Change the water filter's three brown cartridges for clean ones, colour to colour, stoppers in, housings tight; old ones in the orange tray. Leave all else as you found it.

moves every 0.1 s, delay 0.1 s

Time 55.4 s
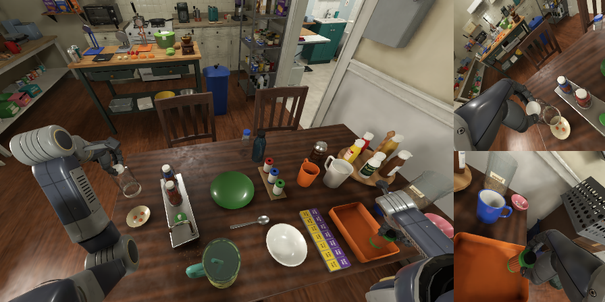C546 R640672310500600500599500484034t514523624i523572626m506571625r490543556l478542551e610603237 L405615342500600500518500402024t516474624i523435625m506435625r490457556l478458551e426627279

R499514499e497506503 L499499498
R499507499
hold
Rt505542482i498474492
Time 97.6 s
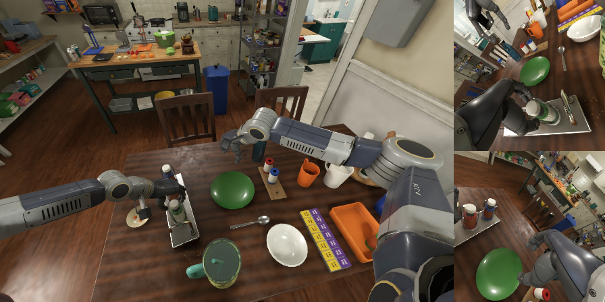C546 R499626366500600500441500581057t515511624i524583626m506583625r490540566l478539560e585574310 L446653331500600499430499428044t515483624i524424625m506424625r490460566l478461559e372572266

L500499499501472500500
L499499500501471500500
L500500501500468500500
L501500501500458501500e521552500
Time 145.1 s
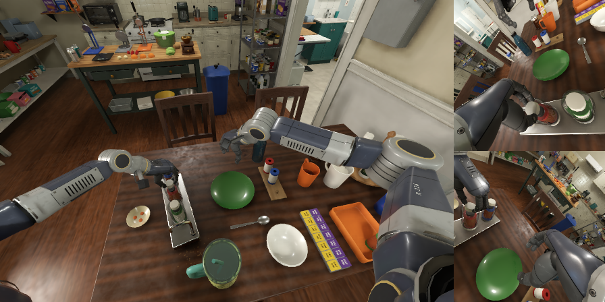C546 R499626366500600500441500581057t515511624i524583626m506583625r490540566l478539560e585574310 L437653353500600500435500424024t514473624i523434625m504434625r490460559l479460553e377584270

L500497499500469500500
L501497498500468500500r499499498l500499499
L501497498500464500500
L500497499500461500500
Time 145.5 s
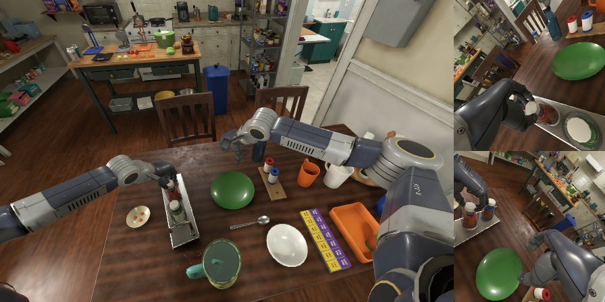C546 R499626366500600500441500581057t515511624i524583626m506583625r490540566l478539560e585574310 L437652352500600500479500402024t514473624i523434626m504434625r490458556l479459552e378587270

L500497499500457500500r500498499l500499499
L500496499500450501500e528527525
L500496499500444501500e535521535
L500496499500442501500e542517539
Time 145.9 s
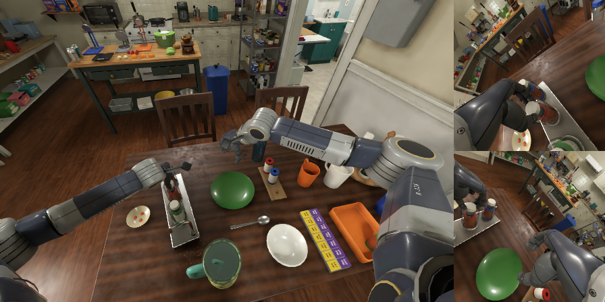C546 R499626366500600500441500581057t515511624i524583626m506583625r490540566l478539560e585574310 L437652353501600500550500414024t514473624i523434626m504434625r490457556l478458551e389599279

L500495499500442501500e546514538
L500495499500443500500e547509534
L500496498500454500500e538504525
L501500496499477501500
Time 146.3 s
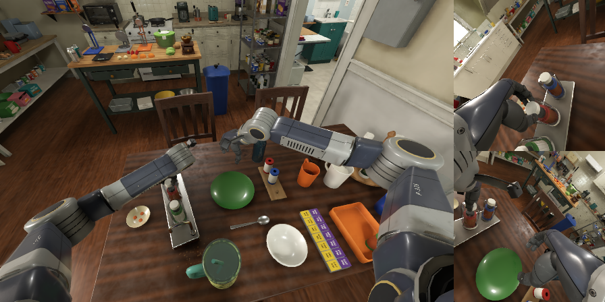C546 R498626366500600500441500581057t515511624i524583626m506583625r490540566l478539560e585574310 L436651353500600501597500477024t515473624i523434626m504434625r490457556l478458551e406604292

hold
hold
Lt505458480
hold
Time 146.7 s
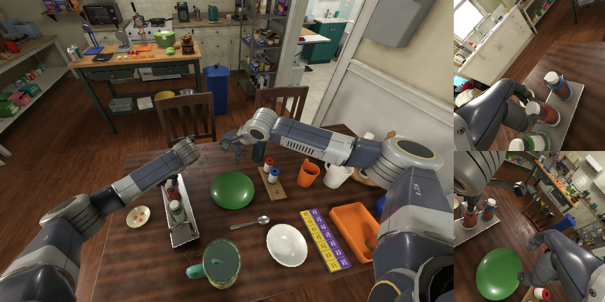C546 R499626366500600500441500581057t515511624i524583626m506583625r490540566l478539560e585574310 L437651353500600500598500482024t515473624i523434626m504434625r490457556l478458551e408604293

L500498500500501500500
L500486500500511499500
L500471499500524499500
L500460498500533500500e471480493
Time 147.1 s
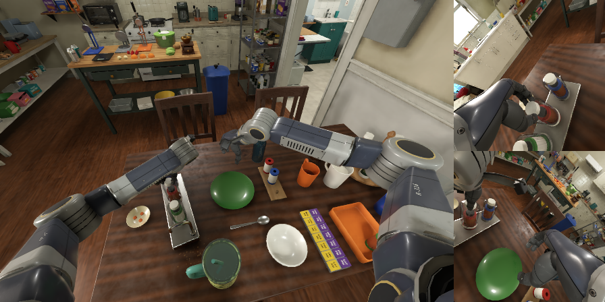C546 R498626366500600500441500581057t515511624i524583626m506583625r490540566l478539560e585574310 L436645353500600500594500465024t514473624i523434626m504434625r490457556l478458551e403602291

R498499498 L499455498500538500500e467475490
R487501496500498500500 L498454499500540500500e466474485
R473503493500495500500 L495455500500540500500e468475481
R459505490500492500500 L478464505500531500500e469480475
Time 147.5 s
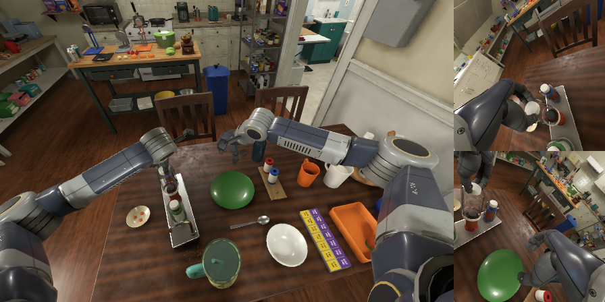C546 R493627365500600500438500579057t515511624i524583626m506583625r490540566l478539560e581575313 L436625353500600500558500418024t514473624i523434626m504434625r490457556l478458551e388590285

R450506488501490500500 L459474510500519500500e473486472
R446507488501490500500 L449481512500513499500e477490471
R446508488500490500500 L447485512500513499500e481493472
R448513487500489500500 L448490512500513500500e486497476
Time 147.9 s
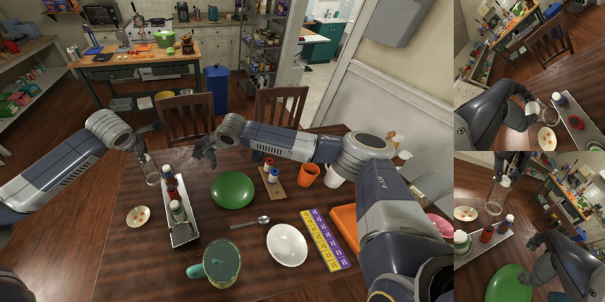C546 R470630360501600500427501568057t515511624i524583626m506583625r490540566l478539560e564576319 L416616358501600499535499406024t514473624i523434626m504434625r490457556l478458551e378585272

R450519487500489501500 L451494512501512501500e490497481
R452523488500489501500 L460497510501510501500
R453524489501490501500 L471498507500508500500
R457524489501491501500 L485498503500505500500
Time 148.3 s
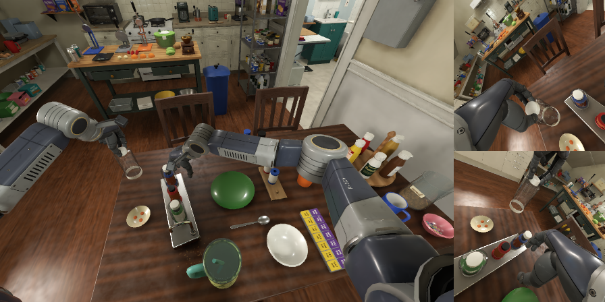C546 R447640355500600500417501555057t515511624i524583626m506583625r490540566l478539560e545582320 L397615363501600500520499402024t514473624i523434626m504434625r490457556l478458551e375584266

R464524491500492501500e462510494 L496498500
R479524494500495500500
R494524497
R502515499501500501500
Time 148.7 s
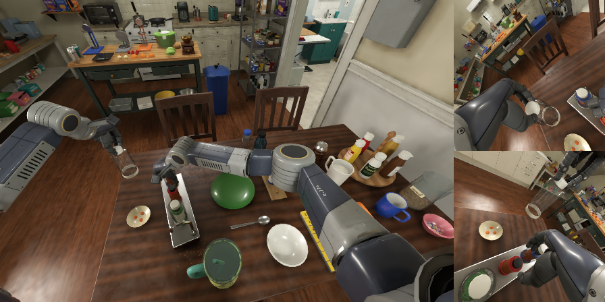C546 R437652353501600499412501548057t515511624i524583626m506583625r490540566l478539560e534587317 L396615363500600500518500402024t514473624i523434626m504434625r490457556l478458551e376584266

R503505499 L502499499
hold
Lt504458480
hold
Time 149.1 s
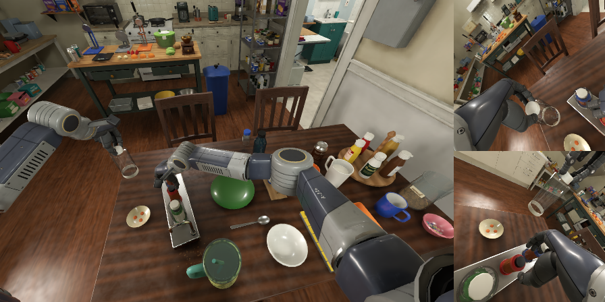C546 R437653353500600500413500548057t515511624i524583626m506583625r490540566l478539560e534588317 L396615363500600500518500402024t514473624i523434625m504434625r490457556l478458551e375584266

hold
hold
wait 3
R502498499 L502498499
hold
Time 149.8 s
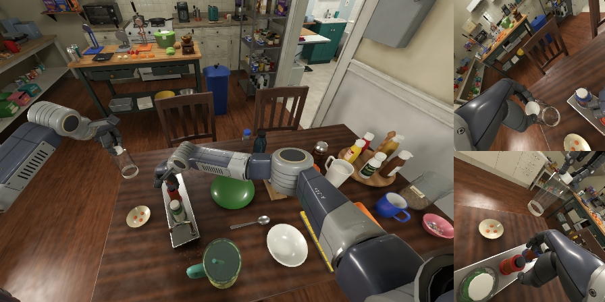C546 R437653353500600500413500548057t515511624i524583626m506583625r490540566l478539560e534588317 L396615363500600500518500402024t513473624i523434625m504434625r490457556l478458551e375584266

hold
hold
R501512499
R501526499
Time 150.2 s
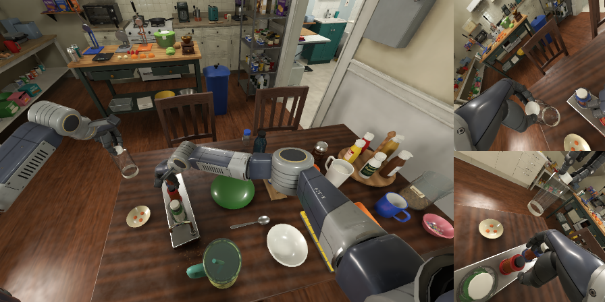C546 R437655353500600500413500548057t515511624i524583626m506583625r490540566l478539560e534589316 L396615363500600500518500402024t513473624i523434625m504434625r490457556l478458551e375584266

R501529499
R501524499
R501514498
hold
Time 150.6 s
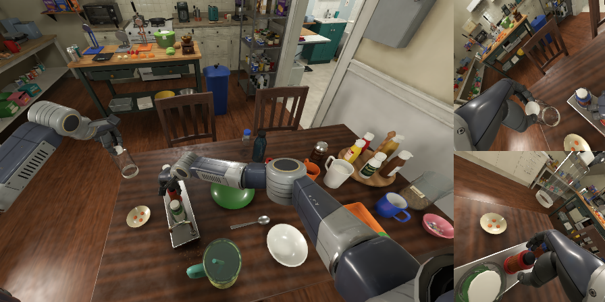C546 R437666353500600500413500548057t515511624i524583626m506583625r490540566l478539560e531594314 L396615363500600500518500402024t513473624i523434625m504434625r490457556l478458551e375584266

R502499499
hold
Rt500504500i500496500m500496500 Lt506458480i497524491m501522489
R501499499500499500500t500512500i500488500m500488500
Rt500512500i500488500m500488500
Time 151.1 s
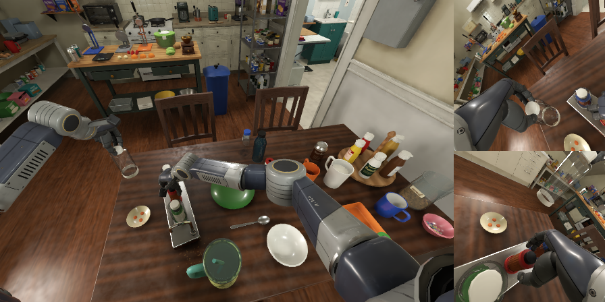C546 R437666353500600500412500548052t515513624i524580626m506580625r490540566l478539560e531594314 L396615363500600500518500402024t513473624i522434625m506434625r490457556l478458551e375584266

Rt500511500i500487500m500488500
R501499498500501500500t500499500i500498500m500499500
R501499498500500500500t501516496i499492498m500493497r500500499l501500498
Rt503533489i498485495m499486494r500500497
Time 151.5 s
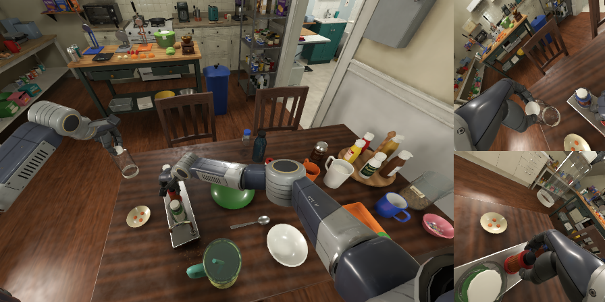C546 R437666353500600500412500548038t515519625i524572626m507571626r490540566l478539560e531594314 L396615363500600500518500402024t513473624i522434626m507434625r490457556l478458551e375584266

Rt505544481i497478492m499480491l501500497
R502497499500501500500t505542483r500500497l501500497
R502487499t505543482i497475492m499478491r500500497e502491504
R504477499500501500500t505542482r500500497l500500498
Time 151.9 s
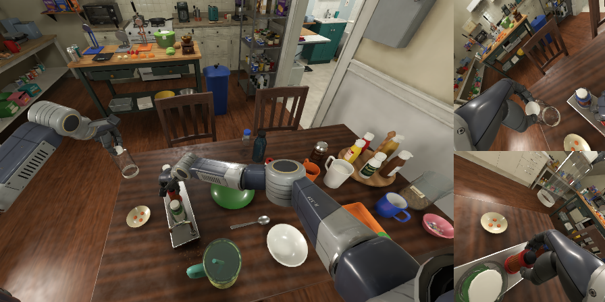C546 R437665353500600500412501548034t515522624i524572625m506571625r490540563l479539556e532593314 L396615363500600500518500402024t513473624i522434626m507434625r490457556l478458551e375584266

R515477497500506500500r500500497l500500498
R530482494500511500500
R545486492500517500500r500501497l500501498 Lt507458480i498524491
R556490491500521500500e550498501
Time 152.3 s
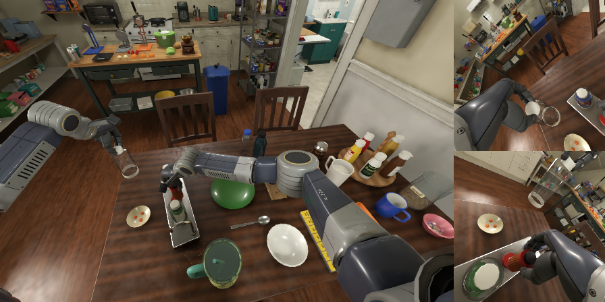C546 R446656352500600500419500559033t515522624i526571625m505570625r490540559l479539554e546589317 L396615363500600500518500402024t513473624i522434626m507434625r490457556l478458551e376584266

R560493490500523500500e550501496
R561496490500524500500t506543481i495476492r499501498l500501498e547505491
R561498490500524500500e544509486
R561499490499524499500e542510483
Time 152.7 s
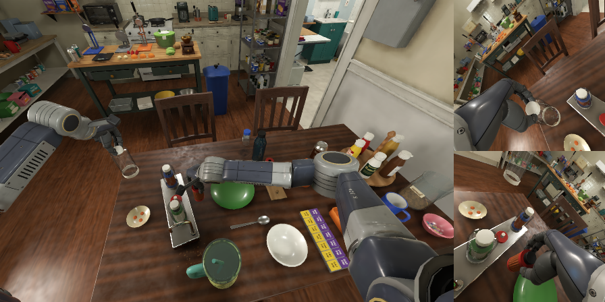C546 R472654348499600501444499583033t515522624i525571625m505570625r490542557l479541552e568591314 L396615363500600500518500402024t514473624i523434626m507434625r490457556l478458551e375584266

R561500490499523499500r500502499l500501499e540509480
R561501490499523499500e538509478
R562500490500524499500e537508475
R562500490500524499500e535506473
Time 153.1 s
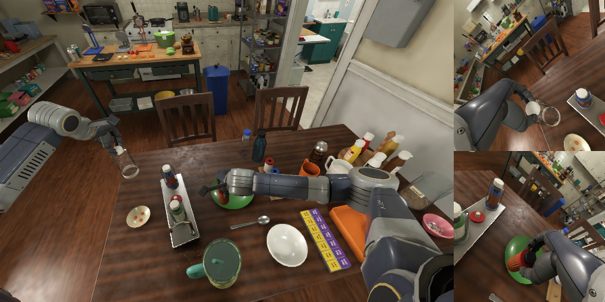C546 R499653344499600500477500597033t516522624i524571625m505570625r490543556l478542551e585595303 L396615363500600500518500402024t514473624i523434626m508434625r490457556l478458551e375584266

R561500490499523499500e533504471
R561501489499523499500e531503469
R561501490499524500500e529502467 Lt508458480
R561502490499524500500e527501466
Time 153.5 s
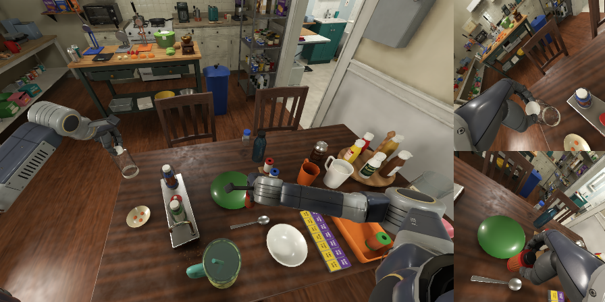C546 R525654340499600501513500599033t516522624i524571625m505570625r490543556l478542551e600597289 L396615363500600500518500402024t514473624i523434626m508434625r490457556l478458551e375585266

R562503490499523499500e524500465
R561503490500523499500t504543481e521499464
R560503490500523499500e518498465
R560504490500523499500e515498466
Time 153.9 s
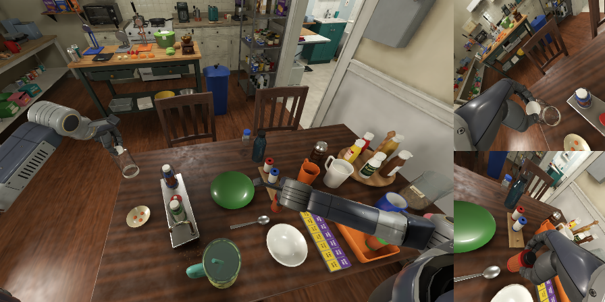C546 R552655336499600501547500588033t516522624i524571625m505570625r490543556l478542551e610597272 L396615364500600500518500402024t516473624i523434626m508434625r490457556l478458551e375584266

R560504490499523500500e512497467
R560504491499523500500e509498469
R560504491500524499500e506499472
R560504490500524499500e504500475
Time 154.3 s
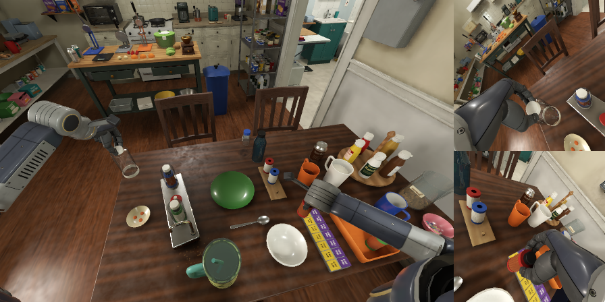C546 R579657333499600500575500566033t516522624i524571625m505570625r490543556l478542551e614596258 L396615364500600500518500402024t516473624i523434626m508434625r490457556l478458551e375584266

R560504490500523500500e503499478
R560504490500523500500e502499482 Lt504458480
R559503490500523499500e501499488
R559503490500523499500t503543481e500500492
